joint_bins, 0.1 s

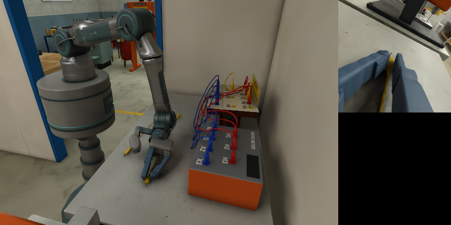R joints 32 72 96 -103 66 -22, 411 -500 20, -23 -91 -35, -97 19 16, 11. Torso joints 310. Base. Camera 502 -1032 532, -2 89 -46, 100 1 -2

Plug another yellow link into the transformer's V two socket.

128 123 132 129 128 127 0 128 128 128 128
